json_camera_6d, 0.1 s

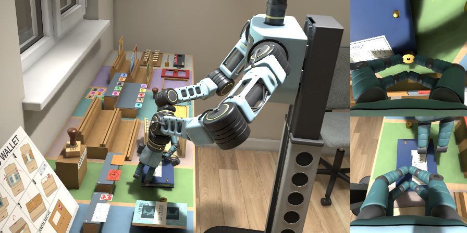R -37 140 1464, -2 94 -34, -100 -4 -4, 0, tips 18 -6 130, 19 7 130, -19 8 130, -19 -5 130. L -109 208 1372, -34 83 45, -19 40 -89, 16, tips 19 15 107, 19 -16 108, -19 -6 108, -19 5 108. Base. Camera 795, 6 -90 -42
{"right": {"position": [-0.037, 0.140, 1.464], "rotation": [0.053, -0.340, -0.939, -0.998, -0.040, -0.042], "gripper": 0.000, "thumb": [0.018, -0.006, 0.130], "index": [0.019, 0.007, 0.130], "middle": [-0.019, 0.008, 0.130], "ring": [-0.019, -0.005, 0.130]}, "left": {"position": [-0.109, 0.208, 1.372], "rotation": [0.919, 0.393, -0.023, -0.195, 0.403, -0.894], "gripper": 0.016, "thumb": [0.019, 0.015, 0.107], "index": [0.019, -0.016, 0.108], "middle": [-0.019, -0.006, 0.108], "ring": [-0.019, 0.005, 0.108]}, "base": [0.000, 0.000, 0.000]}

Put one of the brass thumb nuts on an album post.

{"right": {"position": [-0.037, 0.142, 1.465], "rotation": [0.053, -0.339, -0.939, -0.998, -0.039, -0.042], "gripper": 0.000, "thumb": [0.018, -0.004, 0.129], "index": [0.019, 0.003, 0.129], "middle": [-0.019, 0.005, 0.129], "ring": [-0.019, -0.002, 0.129]}, "left": {"position": [-0.102, 0.203, 1.384], "rotation": [0.622, 0.608, -0.494, -0.739, 0.247, -0.627], "gripper": 0.001, "thumb": [0.019, 0.013, 0.107], "index": [0.019, -0.010, 0.105], "middle": [-0.019, -0.002, 0.105], "ring": [-0.019, 0.001, 0.105]}, "base": [0.000, 0.000, 0.000]}
